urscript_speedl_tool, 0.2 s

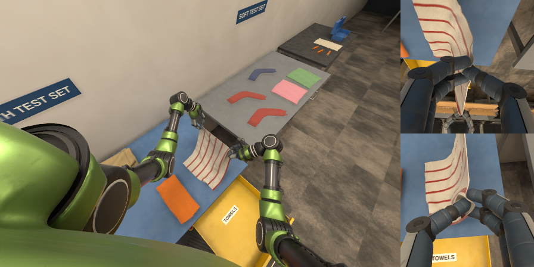R 172 747 398, -42 78 47, 73 -3 69, 0, tips 0 -4 141, 12 8 145, -12 4 144. L 4 746 572, 28 91 -29, 72 0 70, 0, tips 0 3 142, 12 -4 144, -12 -3 144. Base. Head 20 55. Camera 1823, 0 82 57, 100 0 0

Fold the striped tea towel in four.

speedl(in_tool([0.023, -0.011, -0.025, -0.04, 0.06, 0.00]), a=5) # right
rq_move(255) # right
set_thumb([0.000, 0.000, 0.000]) # right
set_index([0.000, 0.000, 0.000]) # right
set_middle([0.000, 0.000, 0.000]) # right
speedl(in_tool([-0.016, -0.015, -0.029, 0.00, -0.03, 0.00]), a=5) # left
rq_move(255) # left
set_thumb([0.000, 0.000, 0.000]) # left
set_index([0.000, 0.000, 0.000]) # left
set_middle([0.000, 0.000, 0.000]) # left
set_base([0.000, 0.000, 0.00])
set_head([0.00, 0.00])
